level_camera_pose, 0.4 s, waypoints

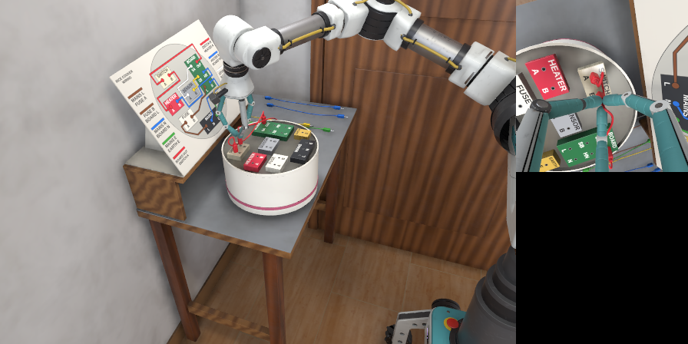R -92 602 952, -7 98 19, -35 -20 92, 4, tips 0 -7 199, 7 4 200, -9 5 199. Base. Camera 1553, -4 61 79, 100 7 0
R477650488493598519465480592004t500500500i500500500m500500500 B500500500

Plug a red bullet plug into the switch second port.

R477653488493598519465480592000t500509497i489493496m511494496
